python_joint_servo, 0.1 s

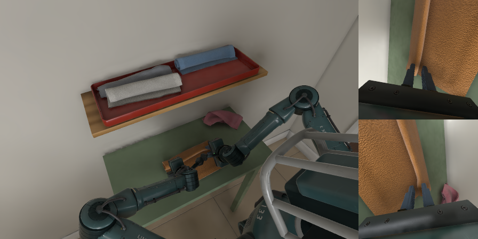R joints 110 14 -122 118 -128 71 26, 473 -32 30, 67 0 -74, 74 1 67, 19. L joints 104 43 -119 130 40 -71 11, 465 154 28, 67 0 -74, -74 1 -67, 18. Torso joints 250. Base. Camera 53 316 836, 60 -29 -75, -44 -90 -1
right.servo_j([1.918, 0.250, -2.121, 2.052, -2.243, 1.237, 0.453])
right.gripper.move(0.019)
left.servo_j([1.814, 0.758, -2.081, 2.276, 0.700, -1.245, 0.193])
left.gripper.move(0.018)
torso.move(0.250)
base.move(0.000, 0.000, 0.000)

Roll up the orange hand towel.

right.servo_j([1.925, 0.248, -2.112, 2.075, -2.235, 1.254, 0.465])
left.servo_j([1.819, 0.761, -2.076, 2.301, 0.704, -1.264, 0.202])
